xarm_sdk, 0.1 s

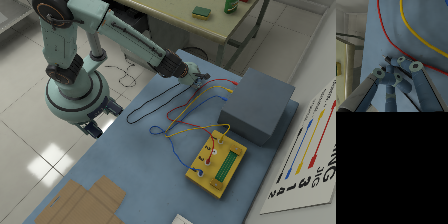R 465 300 21, 19 56 -81, -27 -76 -59, 16, tips 0 29 102, 9 1 145, -10 2 146. Base. Camera 723 -209 744, -33 37 -87, 81 58 -6
arm.set_servo_cartesian([465.3, 300.0, 21.2, -144.1, 0.4, -19.4])
arm.set_gripper_position(95)
arm.move_thumb(0.0, 28.6, 101.8)
arm.move_index(9.2, 1.0, 145.3)
arm.move_middle(-9.9, 1.5, 146.0)
base.move(0.0, 0.0, 0.0)

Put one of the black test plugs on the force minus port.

arm.set_servo_cartesian([465.2, 300.0, 21.0, -144.1, 0.4, -19.4])
arm.set_gripper_position(5)
arm.move_thumb(0.0, 28.6, 101.6)
arm.move_index(-1.3, -0.5, 140.0)
arm.move_middle(-0.4, 0.3, 141.4)
